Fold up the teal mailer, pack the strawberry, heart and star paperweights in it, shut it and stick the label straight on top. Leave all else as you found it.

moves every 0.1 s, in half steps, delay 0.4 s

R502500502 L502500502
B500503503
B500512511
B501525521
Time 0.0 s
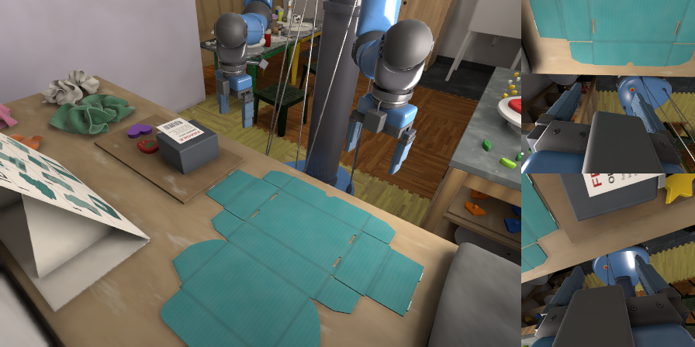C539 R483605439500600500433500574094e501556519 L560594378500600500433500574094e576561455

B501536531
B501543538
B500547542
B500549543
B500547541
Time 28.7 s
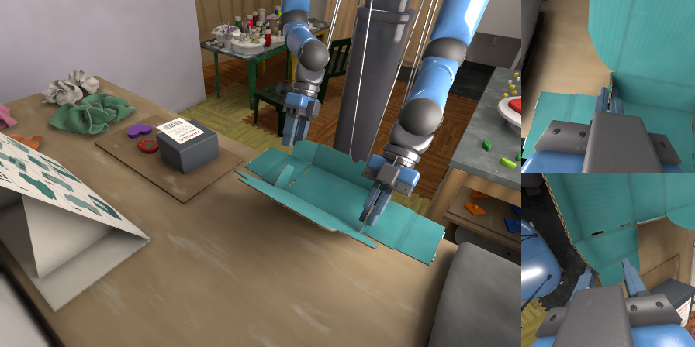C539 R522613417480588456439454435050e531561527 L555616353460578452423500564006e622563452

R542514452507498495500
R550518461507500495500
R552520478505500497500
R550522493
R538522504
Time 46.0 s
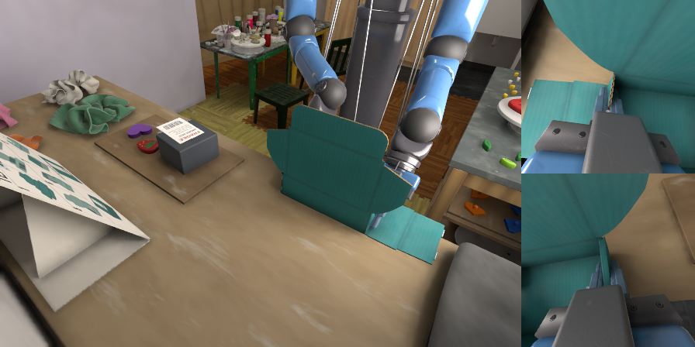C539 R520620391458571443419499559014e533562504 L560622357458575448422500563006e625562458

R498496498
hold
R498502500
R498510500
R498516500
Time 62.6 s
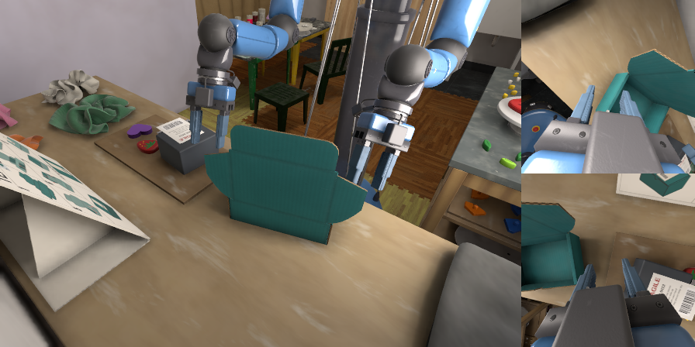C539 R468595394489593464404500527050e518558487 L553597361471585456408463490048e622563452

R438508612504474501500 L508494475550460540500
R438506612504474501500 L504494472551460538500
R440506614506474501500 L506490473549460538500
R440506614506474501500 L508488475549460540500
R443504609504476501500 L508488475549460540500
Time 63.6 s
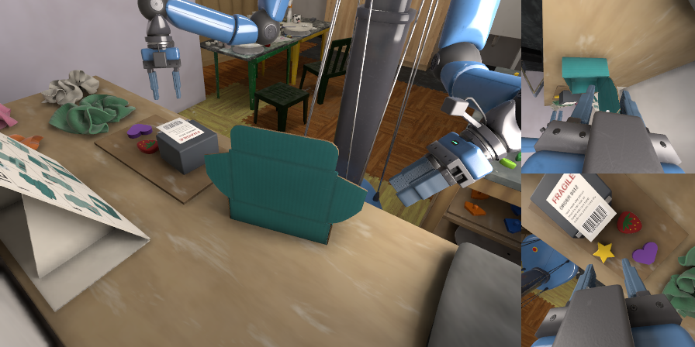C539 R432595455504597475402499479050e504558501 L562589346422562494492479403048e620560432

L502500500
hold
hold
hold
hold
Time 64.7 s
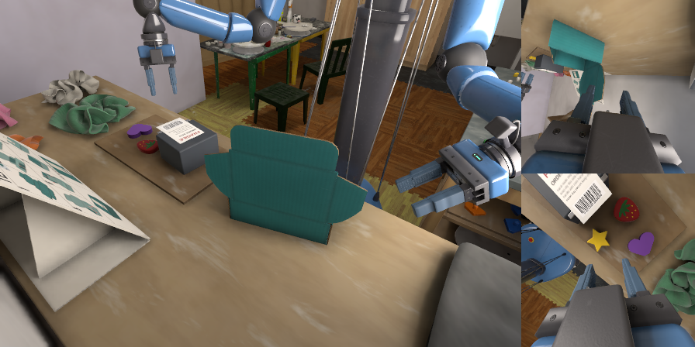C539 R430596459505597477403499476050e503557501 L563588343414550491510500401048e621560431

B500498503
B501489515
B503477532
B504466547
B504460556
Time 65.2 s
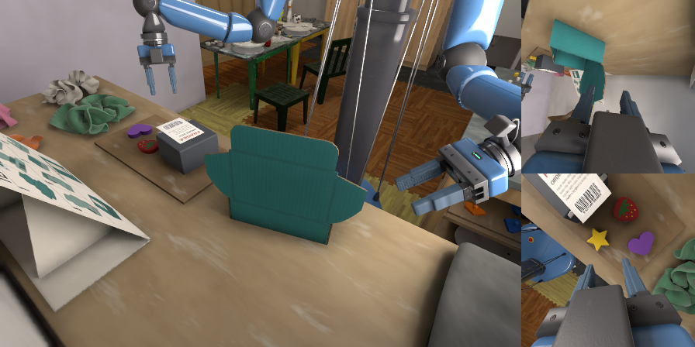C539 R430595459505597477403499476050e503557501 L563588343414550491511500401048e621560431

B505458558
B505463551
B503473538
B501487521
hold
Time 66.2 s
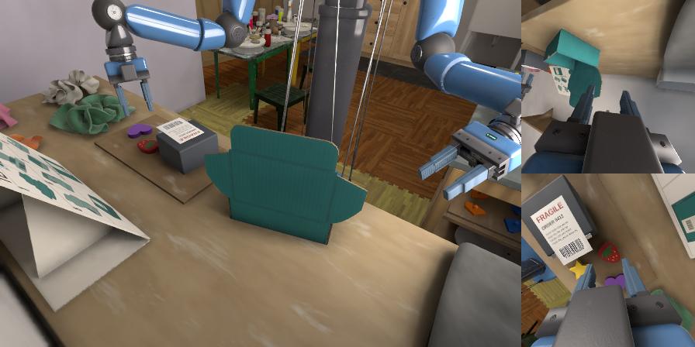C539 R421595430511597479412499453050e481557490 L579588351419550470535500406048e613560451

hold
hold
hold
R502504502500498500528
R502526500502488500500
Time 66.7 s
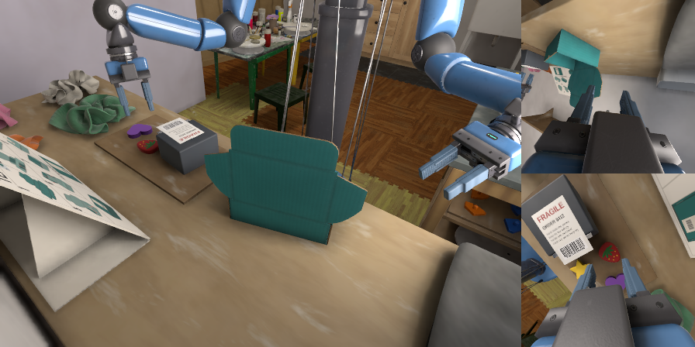C539 R421596431511597479412499453050e481557490 L578587351419550470535500406048e613560451

R502550498502478500500
R503572496502468502500
R503582494504464503500
R502578498504474503500
R502564500500488502500
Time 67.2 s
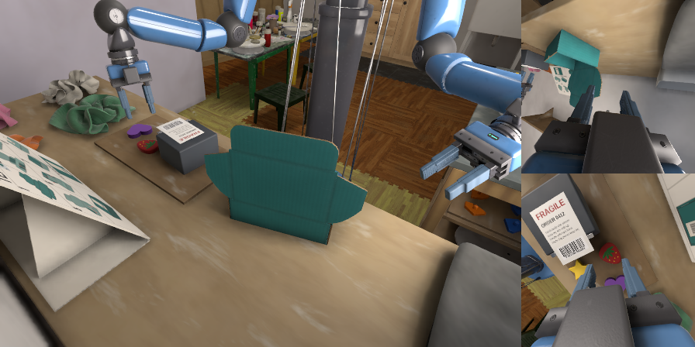C539 R421599430512597480415500447050e481557489 L579587351419550470535500406048e613560451

R502546502 L499500504
R501530504500500500500
R501514504
R502504502 L502500502
hold
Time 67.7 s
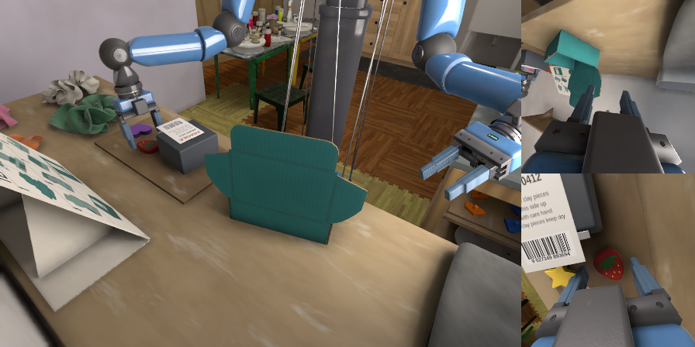C539 R422619429515598485429500430078e480556487 L578588351419550470535500406048e613560451

hold
R502500502500500500494
hold
hold
hold
R500500502500500500494
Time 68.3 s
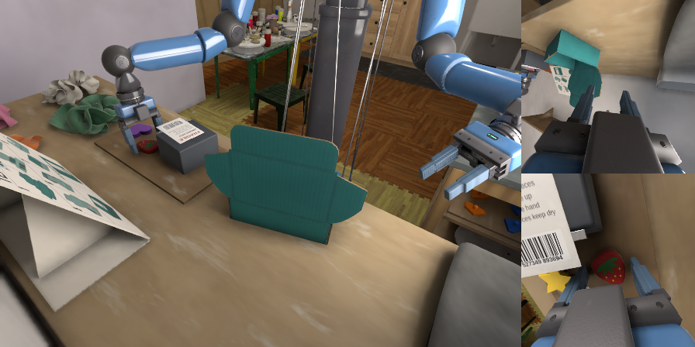C539 R422622429515598485429500430078e479556487 L578587351419550470535500406048e613560451

hold
R501500504500500500494
hold
R502500502500500500494
hold
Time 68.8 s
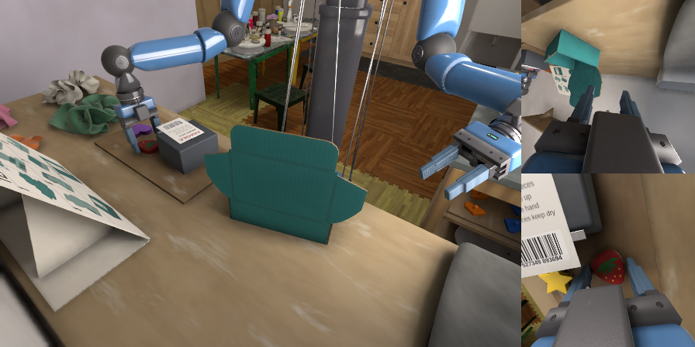C539 R422622429515598486429500430066e479556487 L578587351419550470535500406048e613560451

R502500502498500500494
hold
hold
hold
R500474502
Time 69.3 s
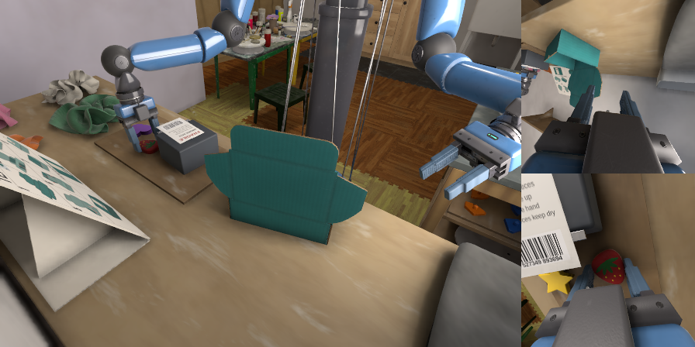C539 R422622429515598486429500430057e479556487 L578587351419550470535500406048e613560451

R500442502
R502408502
R506388499500504500500
R527392480498518500500
R553412458496534497500
R576452439496550497500
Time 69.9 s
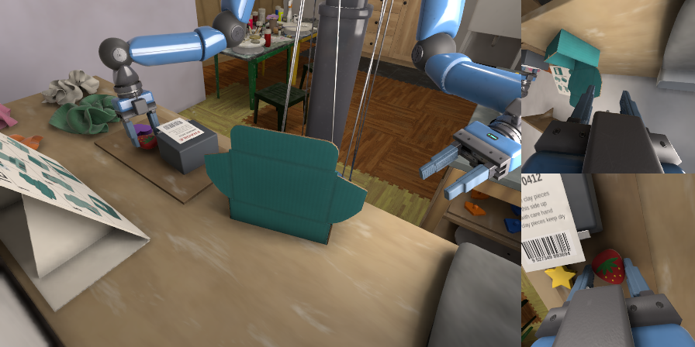C539 R421615429515598485429500430057e480556488 L578587351419550470535500406048e613560451

R590488427494562497500
R595504422492566497500
R595506422492564499500
R597506422492564499500
R599506424492562497500
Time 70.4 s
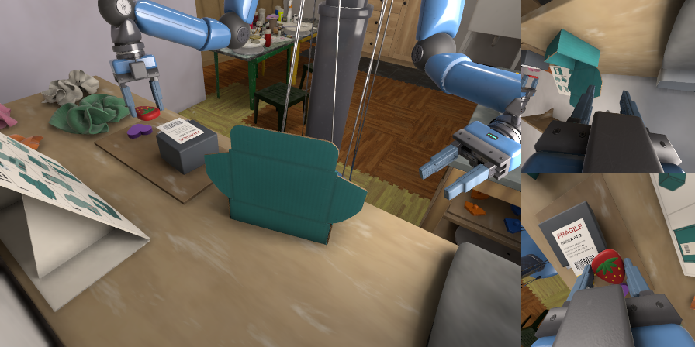C539 R432591420510597480414499449057e484557486 L578587351419550470535500406048e613560451

R602506427494554497500
R606508429496544497500
R612506432498530498500
R615504437502518498500
R616504441504510499500
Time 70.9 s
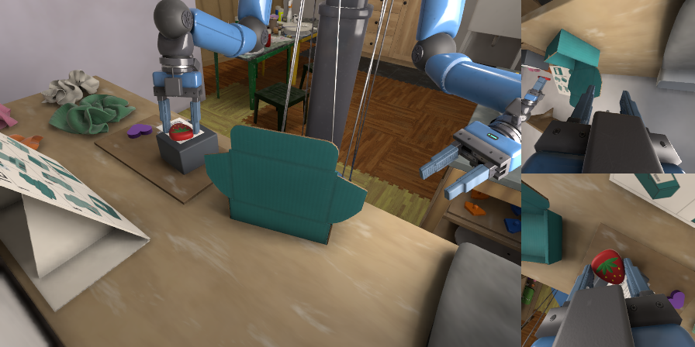C539 R458592398496596472400499509057e496560486 L578587351419550470535500406048e613560451

R618504443505506497500
R618504445505504497500
R618504445505502497500
R615506447505502497500
R607512450505502497500
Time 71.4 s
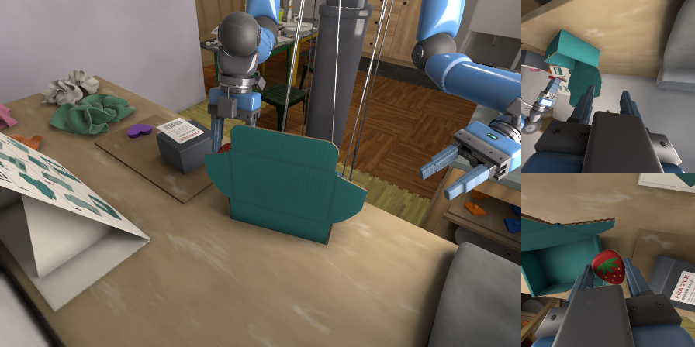C539 R492594378490596475406499535057e505556472 L578587351419550470535500406048e613560451

R574528467502502498500
R541540484
R514530498
R499510504500500498500
hold
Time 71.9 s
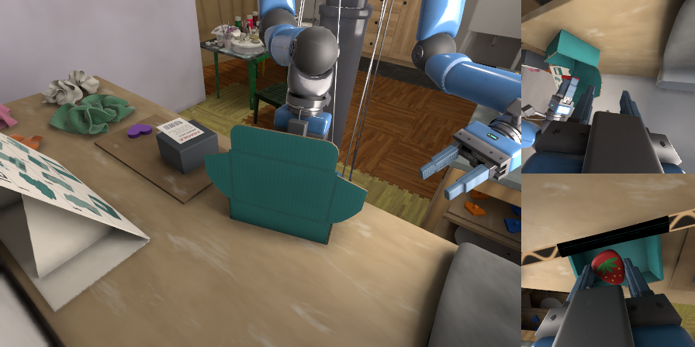C539 R522597363491598481408499538057e516547456 L578587351419550470535500406048e613560451

hold
R498524498
R497548493
R497558493
R498562500
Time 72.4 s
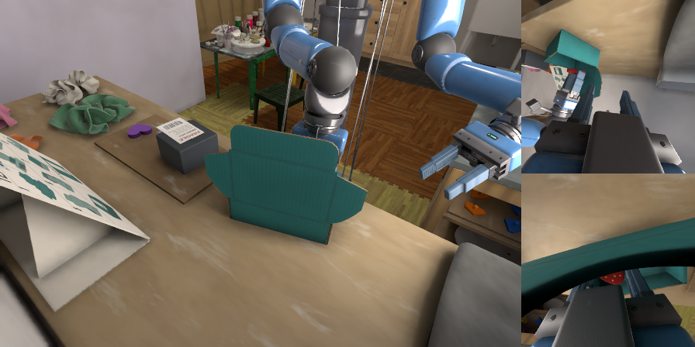C539 R525602361492598481408500539057e516546455 L578587351419550470535500406048e613560451

R499558504
R499548506
R499532508
R501520508
R501508506
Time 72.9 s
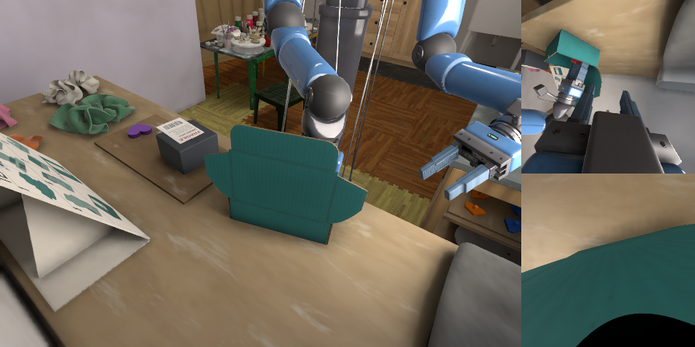C539 R525614359492598482408500539057e517544452 L578587351419550470535500406048e613560451

hold
hold
R499498506500500500510
R499498506500500500509
hold
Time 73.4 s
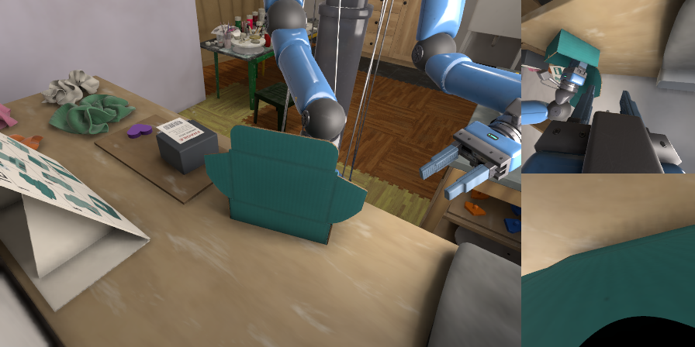C539 R525623359492598481408500539057e517542450 L578587351419550470535500406048e613560451

R501498508
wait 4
R499492506
R499472506
R501446508
R502416510
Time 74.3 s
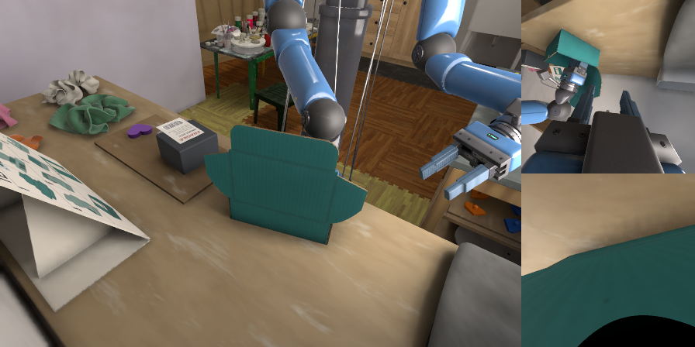C539 R525623359492598481408500539066e517542450 L578587351419550470535500406048e613560451

R499398518
R467406533498498502500
R428430548495498503500
R400462557496498501500
R385484561496496501500
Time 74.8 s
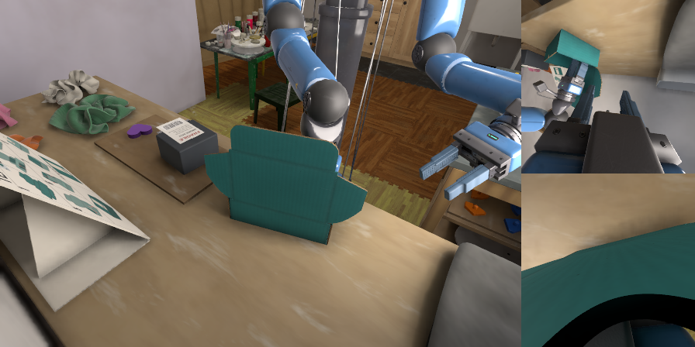C539 R525612360492598481408500539066e516545454 L578587351419550470535500406048e613560451

R379494562495496503500
R379496560495496503500
R381496563495496503500
R381494565495496503500
R384494569497496504500
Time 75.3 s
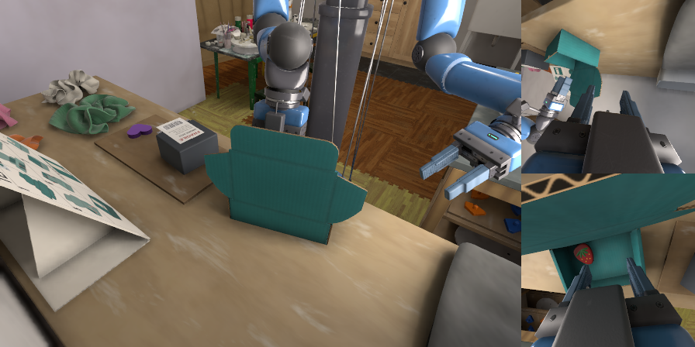C539 R501595374492597476407501536066e506556472 L578587351419550470535500406048e613560451

R389496576500494502500
R396500585502492502500
R399500592502492500500
R405498593504492501500
R406500595506492501500
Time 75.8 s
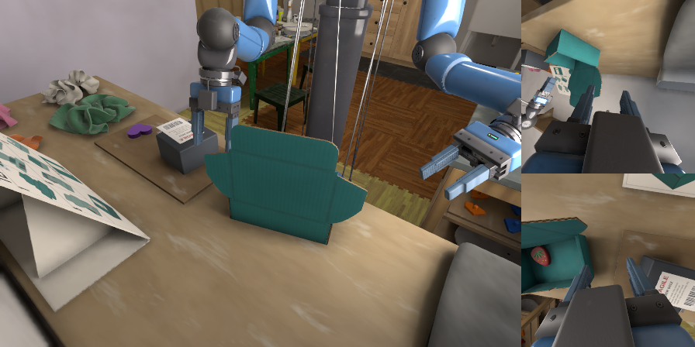C539 R469593391491596472405500531066e499560485 L578587351419550470535500406048e613560451

R406500597506490499500
R406500599506490499500
R404500599506490501500
R406502597506492501500
R408506595506492499500
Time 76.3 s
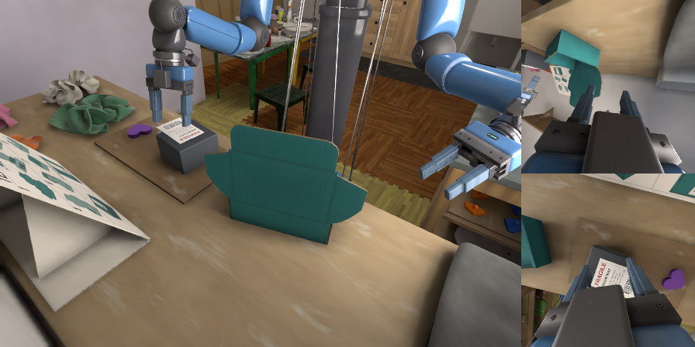C539 R445592413493596473403500524066e496561493 L578587351419550470535500406048e613560451

R413514592506492499500
R437532565504494501500
R466548535504496501500
R487536516
R497512506
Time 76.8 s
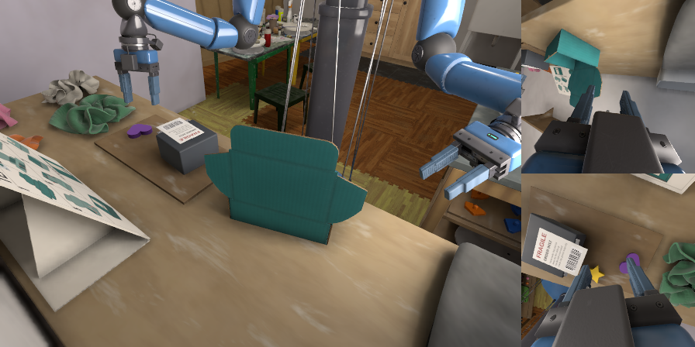C539 R419592439497597477401500514066e487560495 L578587351419550470535500406048e613560451

hold
hold
R499522504500500500520
R499546504
R499562504
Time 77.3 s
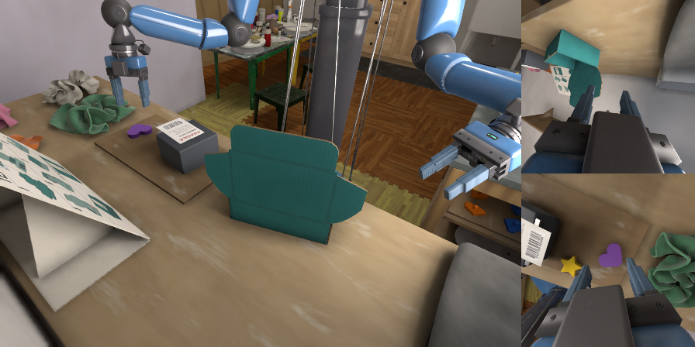C539 R409600449498598480401500511066e483559496 L578587351419550470535500406048e613560451

R499570504
R501566504
R501554504
R501538504
R501526504
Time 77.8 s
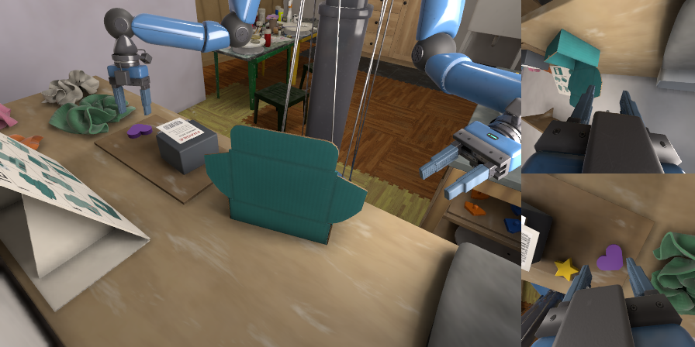C539 R409610449498598480401500511069e484559497 L578587351419550470535500406048e613560451

hold
R500504502
hold
hold
R502500502500500500494
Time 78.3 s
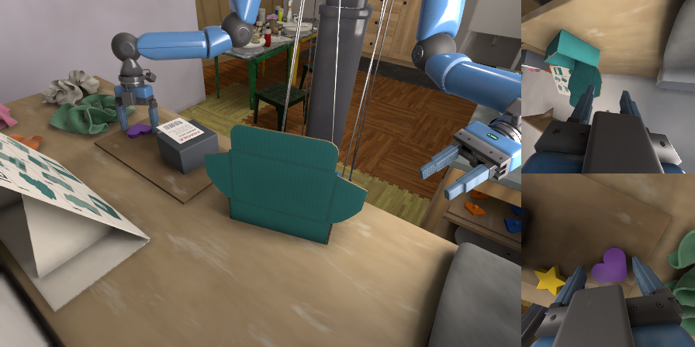C539 R409622449498598480401500511086e485559497 L578587351419550470535500406048e613560451

hold
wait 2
R502500502498500500494
hold
R499500504500500500494
hold
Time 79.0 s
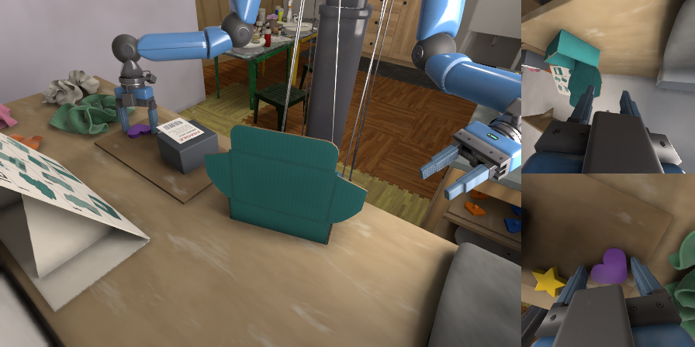C539 R409622449498598480401500511080e485559497 L578587351419550470535500406048e613560451

R502502502500500500494
hold
R502502502500500500494
hold
hold
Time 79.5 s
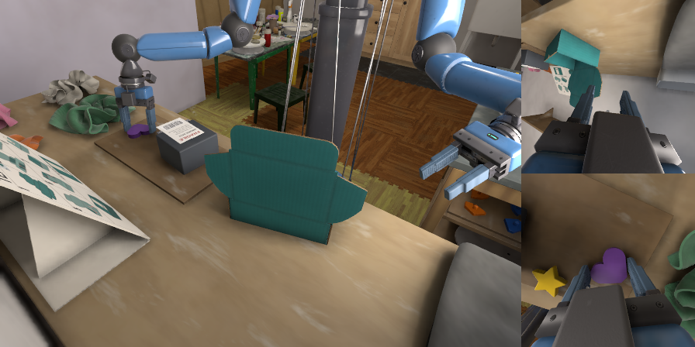C539 R409622449498598479401500511065e485559497 L578587351419550470535500406048e613560451

hold
R502474502
R502444502
R500410502
R504390499
R523392479498504500500
R545410454496506499500
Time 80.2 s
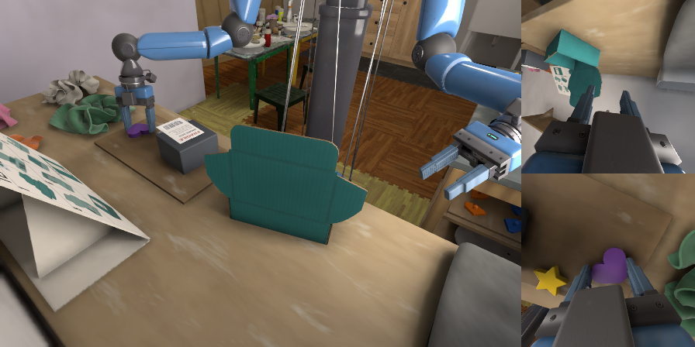C539 R409619449498598480401500511064e485560497 L578587351419550470535500406048e613560451

R569448432496506499500
R586484416496508499500
R593502409496510501500
R593506407494510501500
R593506409492508499500
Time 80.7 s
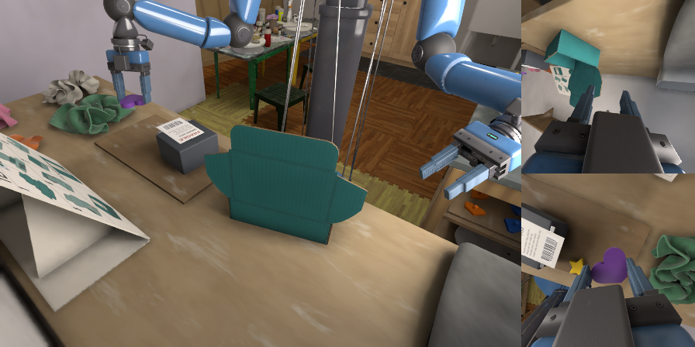C539 R416591442496598478401499514064e487560495 L578587351419550470535500406048e613560451

R593504411494508501500
R593506411494510501500
R595506409494510499500
R595504409494508499500
R598504414496508499500
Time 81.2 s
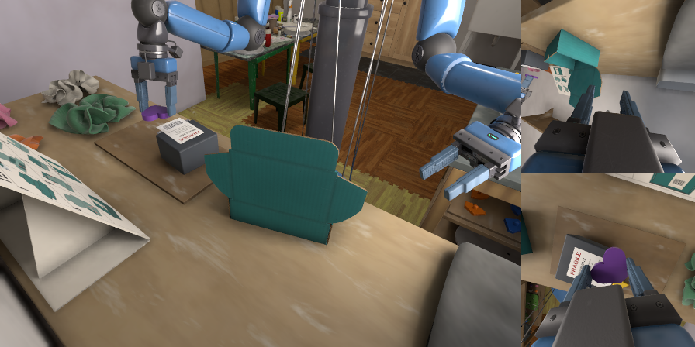C539 R441591417493597475403499523064e495561492 L578587351419550470535500406048e613560451

R601506420500510500500
R605506425502512498500
R610506430505512497500
R611506434505510497500
R611508438507510495500
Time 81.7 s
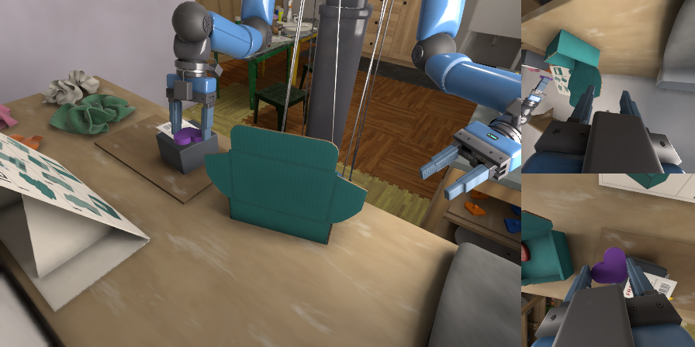C539 R467593392490596473405499532064e499559483 L578587351419550470535500406048e613560451

R602514445507510495500
R571530462505508497500
R537542481
R513530496
hold
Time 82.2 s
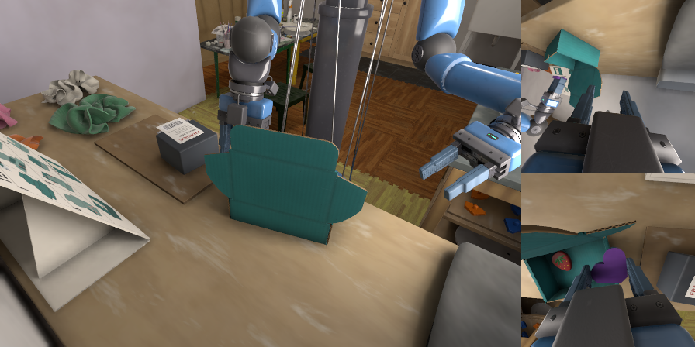C539 R497595373490597480409500542064e506553466 L578587351419550470535500406048e613560451

hold
R501500504
R502504502
R498524498
R497546493
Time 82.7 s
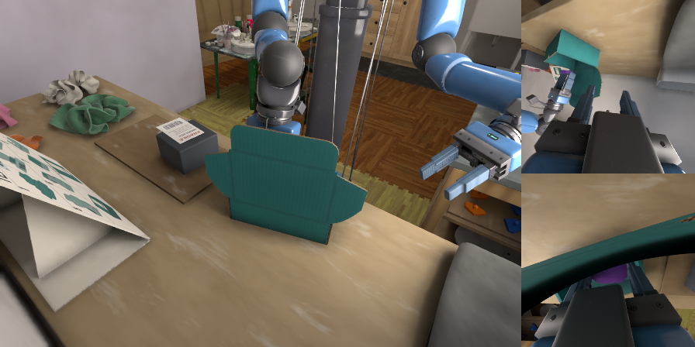C539 R504602369491598481410500545064e508552463 L578587351419550470535500406048e613560451

R497558493
R498562498
R500558502
R499550504
R501536504
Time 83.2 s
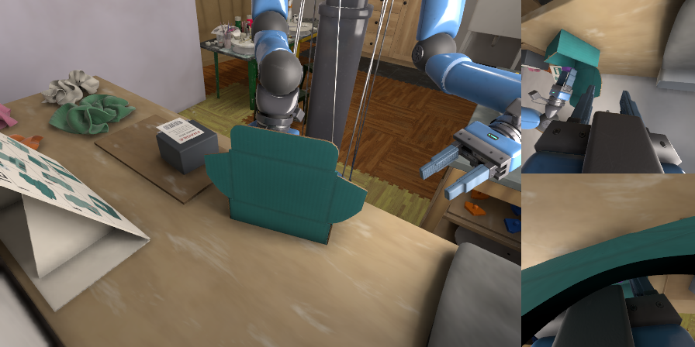C539 R504609367491598482410500544064e508551462 L578587351419550470535500406048e613560451

R501522504
R501510504
hold
hold
R501500506500500500510
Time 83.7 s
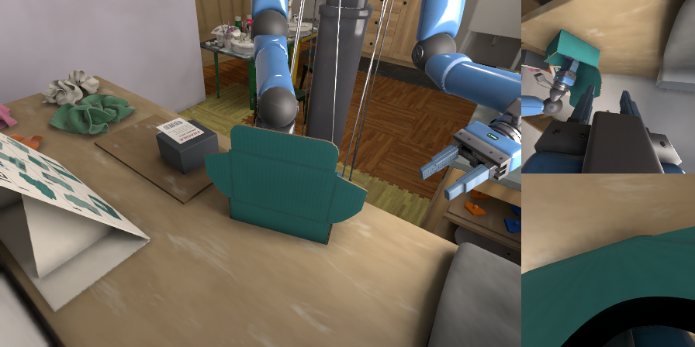C539 R503622367491598481410500545064e508550460 L578587351419550470535500406048e613560451

R501500506500500500509
hold
hold
hold
hold
hold
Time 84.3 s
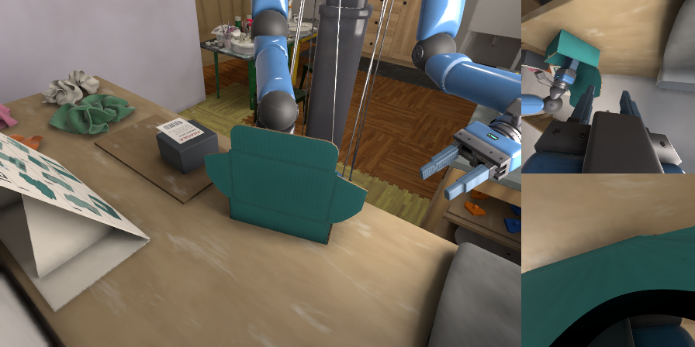C539 R503623367491598481410500545064e508550461 L578587351419550470535500406048e613560451

hold
R500484502
R499460504
R501428508
R502396514
R481394530500498502500
R442416548495494503500
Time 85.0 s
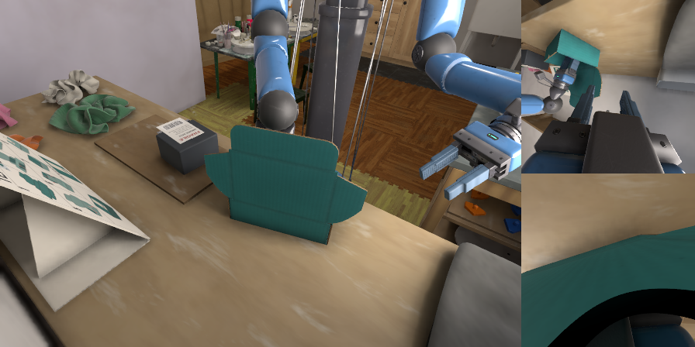C539 R503622367491598481410500545073e508550461 L578587351419550470535500406048e613560451

R410448561493490503500
R390474568493488503500
R386488573493488503500
R390492582495488503500
R401494592497486504500
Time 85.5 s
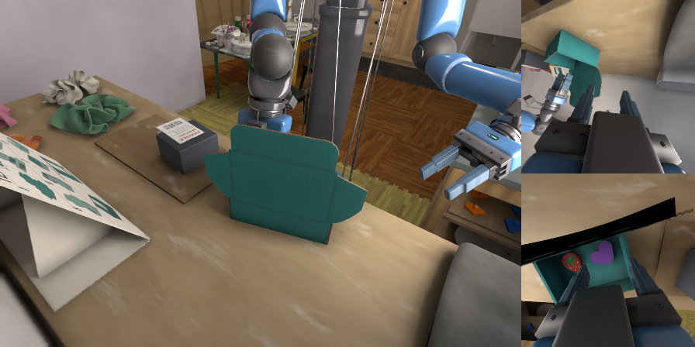C539 R495596375490597478409500542073e504556471 L579587351419550470535500406048e613560451

R413496604500486502500
R426498616502488500500
R432500623506488499500
R436500626508488499500
R438500626508488499500
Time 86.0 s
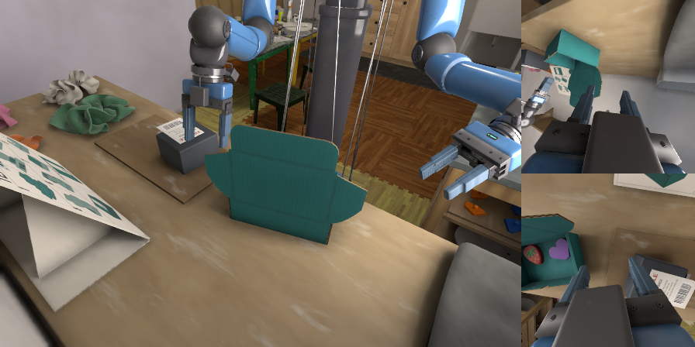C539 R466593397491596472404500530073e499561490 L578587351419550470535500406048e613560451

R440504624508488499500
R443510623506488499500
R452526602506490499500
R470546564504494501500
R487546530
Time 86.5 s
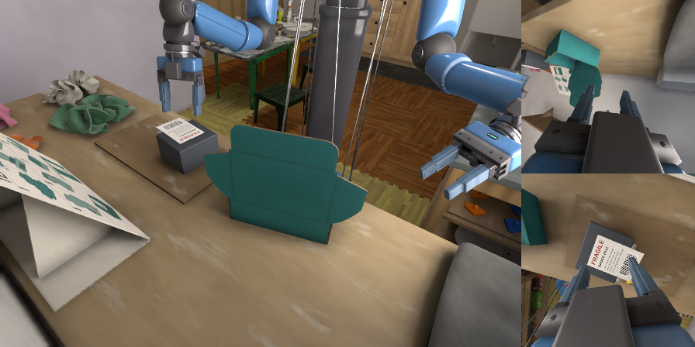C539 R449592426495597476402500519073e502562501 L578587351419550470535500406048e613560451

R496524512
R499508504502500500500
hold
hold
R498512510500520500504
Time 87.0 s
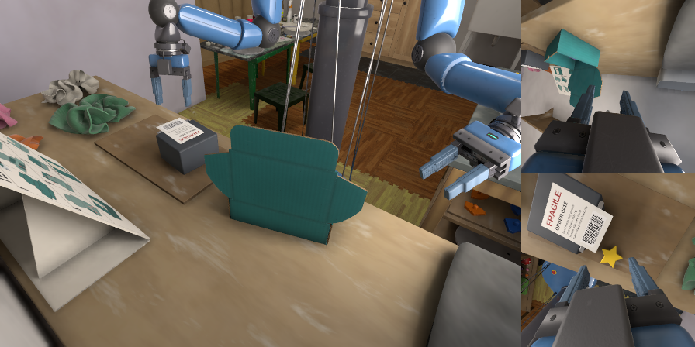C539 R439599447498598478401500511073e506563506 L578587351419550470535500406048e613560451

R496524514500542500500
R496542516500552500500
R496556514500554500500
R501570508500534500500
R502574500500512502500
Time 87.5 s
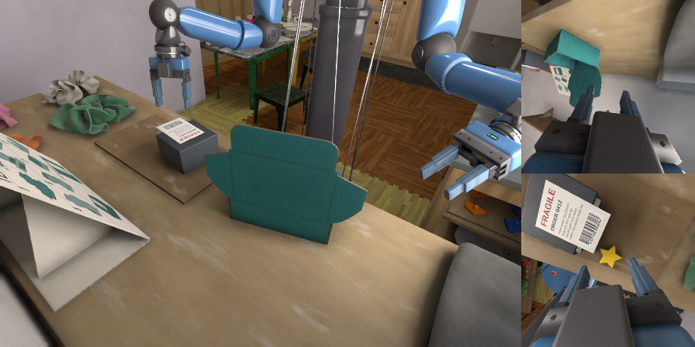C539 R439601448496598479402500517073e507563507 L578587351419550470535500406048e613560451

R502560500
R502538502
R502520502
hold
hold
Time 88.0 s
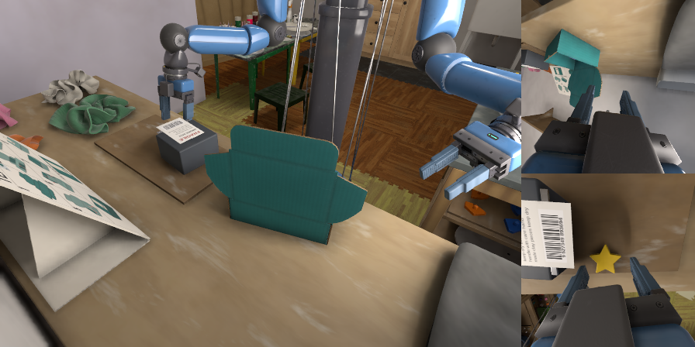C539 R438617450489598482414500551077e511563510 L578587351419550470535500406048e613560451

hold
R500500502500500500494
hold
hold
R501502504
R501502504500500500494
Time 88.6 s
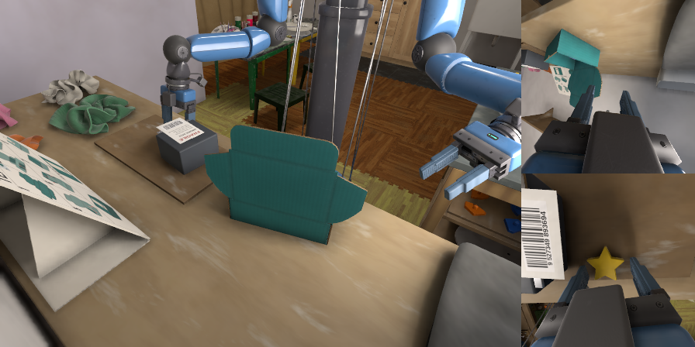C539 R438622450489598482414499551077e511562510 L578587351419550470535500406048e613560451

hold
R500500502500500500494
hold
R500502502498500500494
hold
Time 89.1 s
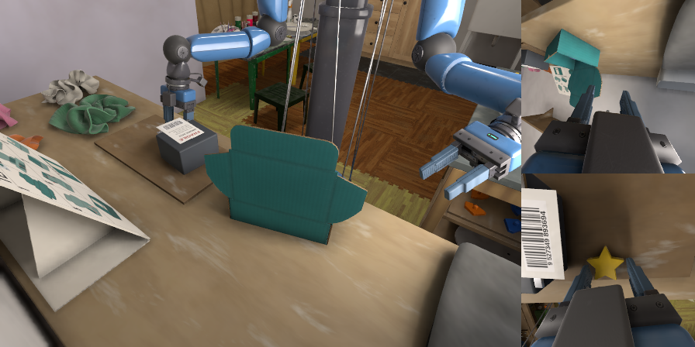C539 R438622450489598482414499551065e511562510 L578587351419550470535500406048e613560451

R501502504
hold
hold
hold
hold
R502474502
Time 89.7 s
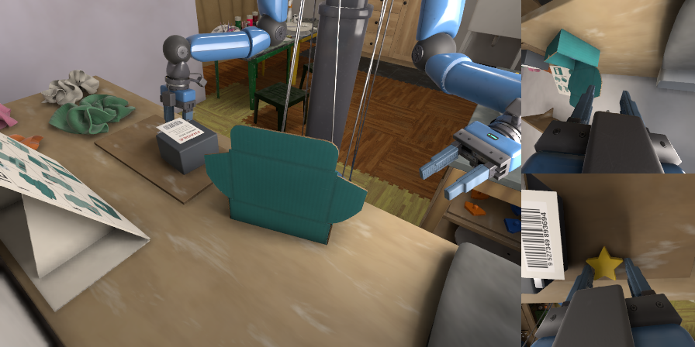C539 R438622450489598482414500551059e511562510 L578587351419550470535500406048e613560451

R502442502
R500408502
R503388496
R515392470500496500500
R532414438498492500500
R545452408496490501500
R554488389494488501500
